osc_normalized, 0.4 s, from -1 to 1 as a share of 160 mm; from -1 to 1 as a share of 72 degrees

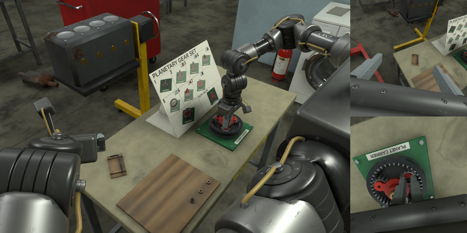R 471 -241 71, 0 0 -100, -5 100 0, 11. L 490 382 404, 72 -40 -56, -53 -84 -8, 110. Base. Camera 45 527 821, 53 -56 -64, -72 -69 1

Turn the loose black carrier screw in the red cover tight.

[-0.003, 0.002, -0.001, 0.000, 0.002, 0.156, 0.58, 0.000, 0.000, 0.000, 0.000, 0.000, 0.000, -1.00, 0.000, 0.000, 0.000]
